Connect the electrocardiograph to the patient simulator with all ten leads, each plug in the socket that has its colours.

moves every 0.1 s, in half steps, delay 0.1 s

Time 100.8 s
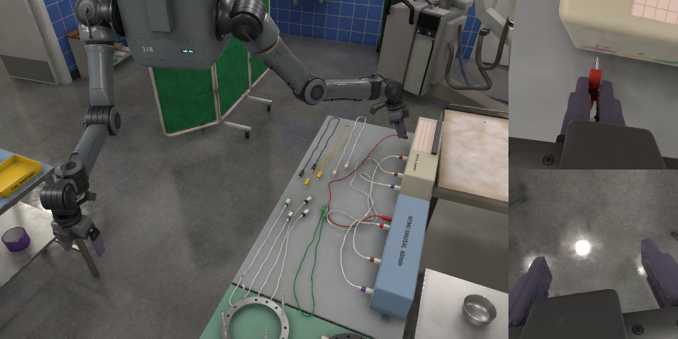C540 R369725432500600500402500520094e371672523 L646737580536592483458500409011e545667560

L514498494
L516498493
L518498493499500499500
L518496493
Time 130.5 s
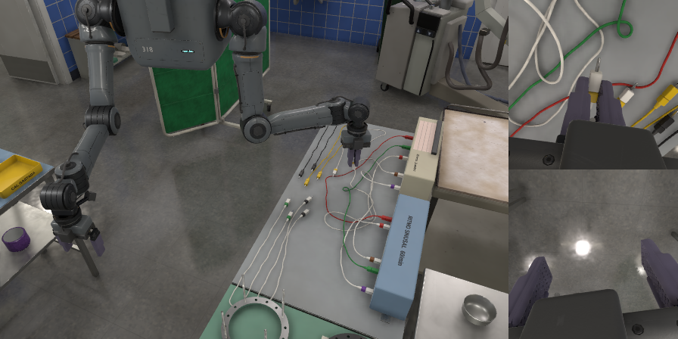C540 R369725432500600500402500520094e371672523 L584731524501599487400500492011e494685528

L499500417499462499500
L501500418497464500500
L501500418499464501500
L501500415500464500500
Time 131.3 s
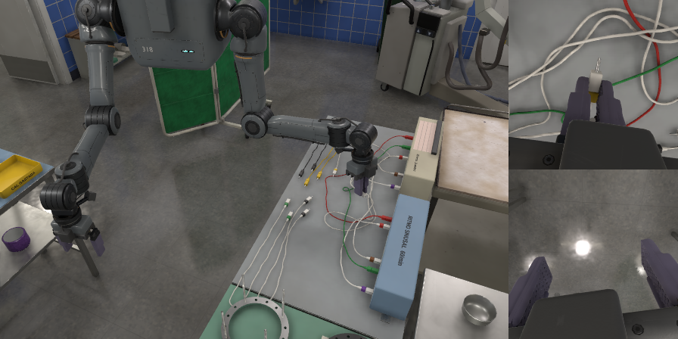C540 R369725432500600500402500520094e371672523 L583731487508599489420500439011e500686537

L499498417499464499500
L498500418500464500500
L499500417500462500500
L501500415499464499500
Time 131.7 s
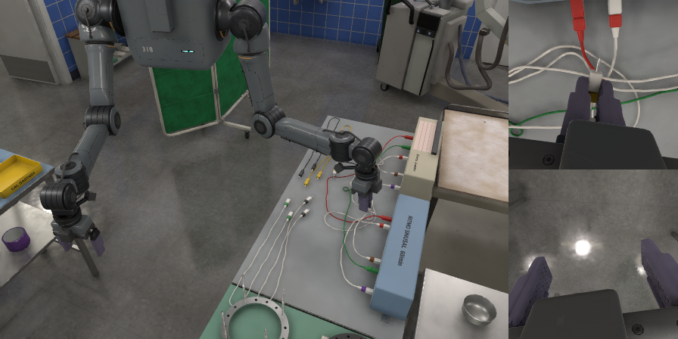C540 R369725432500600500402500520094e371672523 L583731468511599492441501420011e510684533

L508510425499468499500
L515522435499474501500
L519528456499486501500
L517526478499494499500
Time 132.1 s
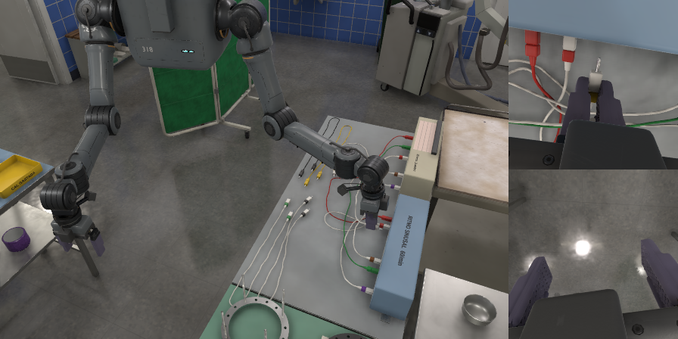C540 R369725432500600500402500520094e371672523 L586735454512599494457500410011e517680524

L509516494
L503506500500500500500
hold
hold
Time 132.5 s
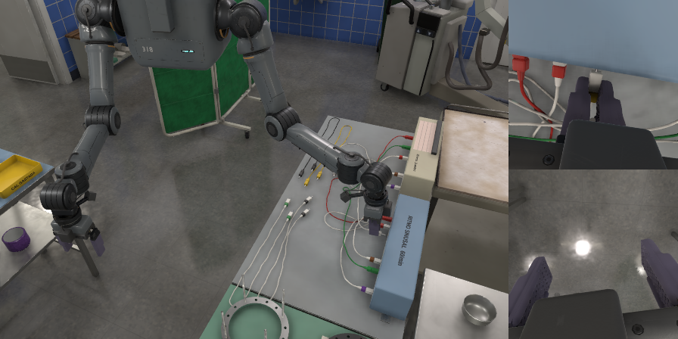C540 R369725432500600500402500520094e371672523 L587737454513599494458500409011e518679522

hold
L503500497
L510500493
L514498492
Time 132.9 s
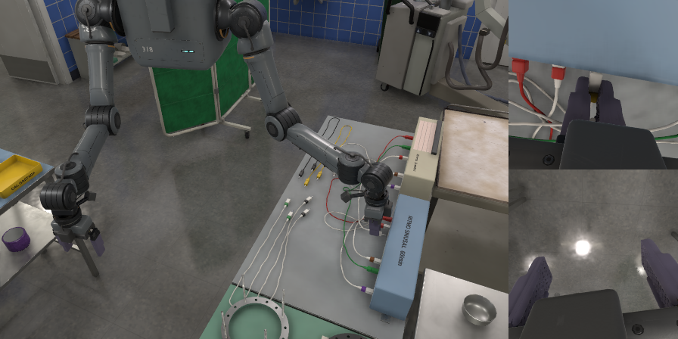C540 R369725432500600500402500520094e371672523 L588738453513599494458500409011e518679522

L516498493499500499500
L516498493
L517498492
L518496490497500497500
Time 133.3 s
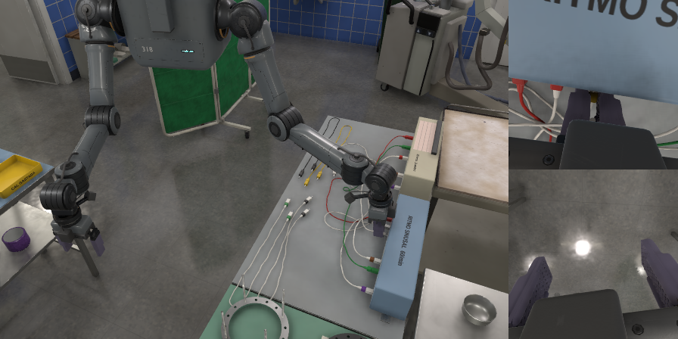C540 R369725433500600500402500520094e371672523 L590737452513599494458500409011e520678520

L518496490
L523494489497502494500
L523494489
L521492490497500494500
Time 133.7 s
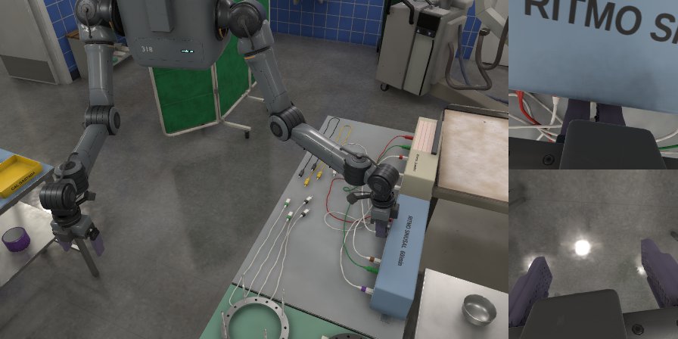C540 R368725433500600500402500520094e371672523 L592737452513599494457500410011e522676519

hold
L509496494497500497500
L497500500500500500500
L496500501500500500500
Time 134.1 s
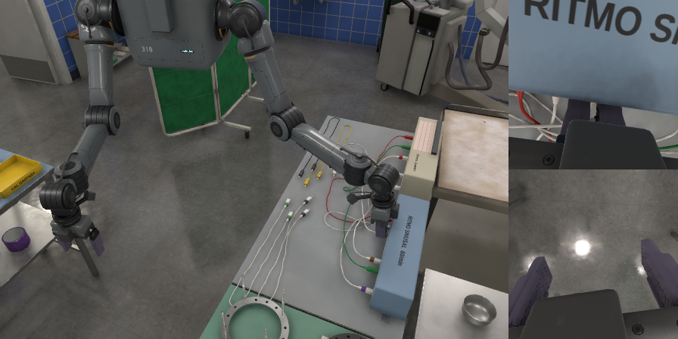C540 R369725433500600500402500520094e371672523 L592737452513599494458500409011e522677519

hold
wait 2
L496500501500500500510
L496500501500500500507
hold
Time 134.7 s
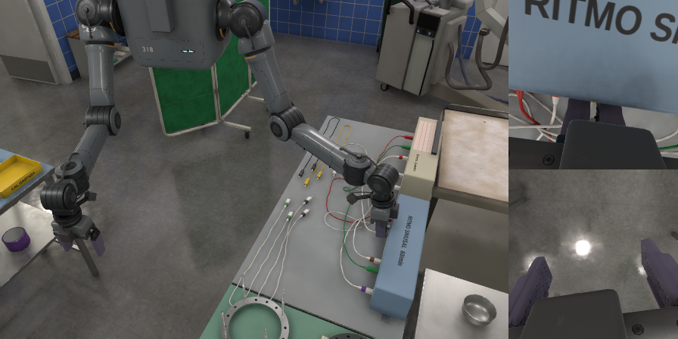C540 R369725432500600500402500520094e371672523 L592738452514599494458500409011e521677519

hold
L499496501
L496480504
L490464510500502500500
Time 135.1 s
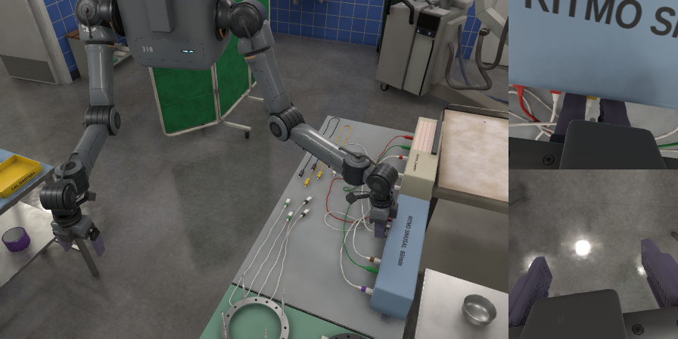C540 R369725432500600500402500520094e371672523 L591736452513599494458500409018e520677520

L484462527501510501500
L481470547501520501500
L483482562500530500500
L482496573500536500500
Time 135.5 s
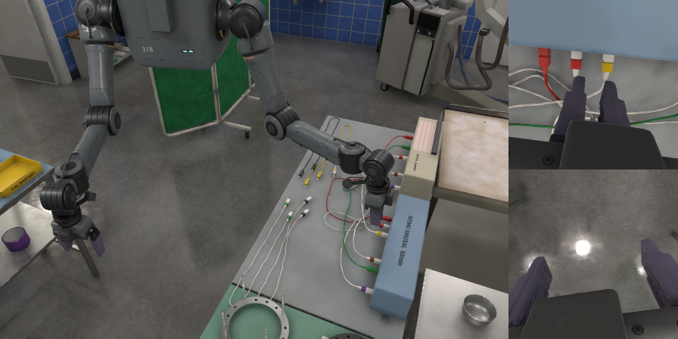C540 R369725432500600500402500520094e371672523 L587729459512599493448500415018e517680525

L482502579500536500500
L484502578500536500500
L484500575501536501500
L482500576501538501500
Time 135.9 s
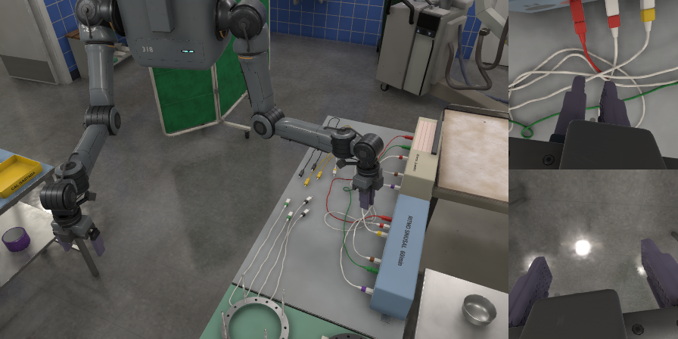C540 R369725432500600500402500520094e371672523 L583729478509599489424500435018e504685535

L482502576500538500500
L482502576500536500500
L484500575500536500500
L485500576501538499500
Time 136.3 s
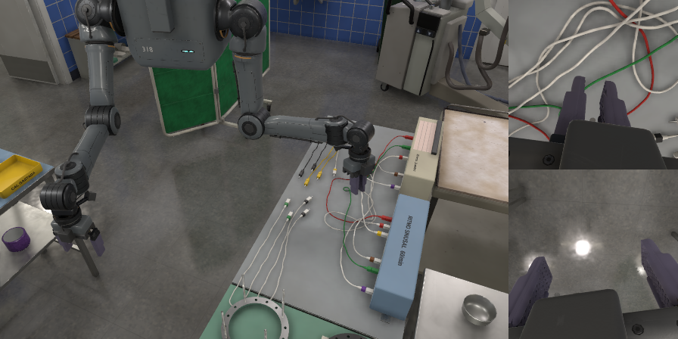C540 R369725432500600500402500520094e371672523 L579729495506599486409500459018e492686534

L484500578503538500500
L484500578501536501500
L484500575500536500500
L484500575500538500500
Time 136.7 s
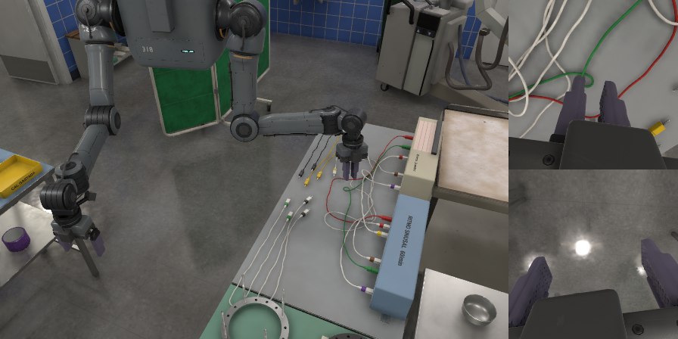C540 R369725432500600500402500520094e371672523 L576729510503599486401500483018e487685531

L484502578501538501500
L484500578503536500500
L482500573501536499500e506494475
L485500568500534500500
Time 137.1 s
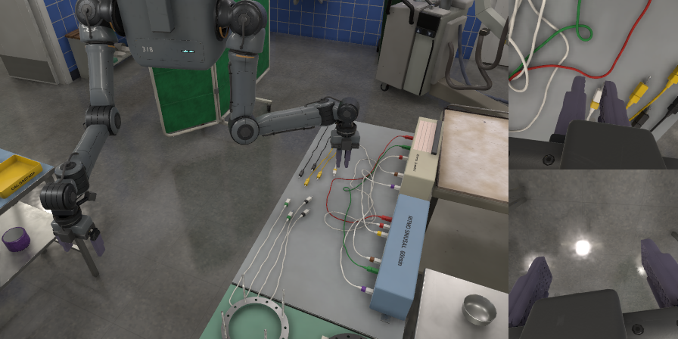C540 R369725432500600500402500520094e371672523 L572729529499599486401501515018e486683523

L490500552501526501500
L494500534501516501500
L497500517500508500500
L499500504
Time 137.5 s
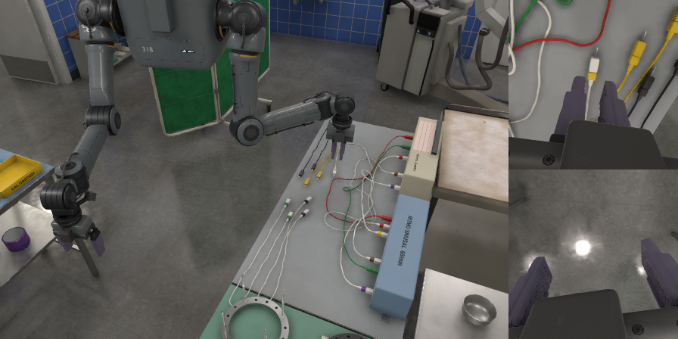C540 R369725432500600500402500520094e371672523 L570729537496599486404500528018e488683521

hold
hold
L501518501
L501540501501498499500
